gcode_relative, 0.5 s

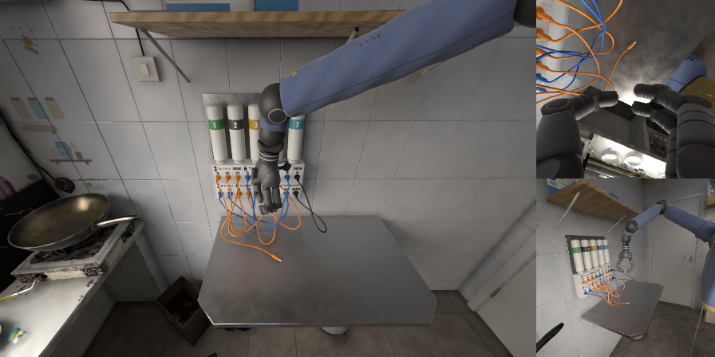R 681 98 339, 2 12 -99, -84 -54 -8, 20, tips 0 -22 159, 15 21 160, -15 20 160. Base. Head 7 31. Camera 146 8 772, 85 11 -52, 13 -99 0

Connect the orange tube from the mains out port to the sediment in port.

G91 G1 X-45.7 Y-45.4 Z-36.1 A-5.7 B1.9 C39.7 S20.4
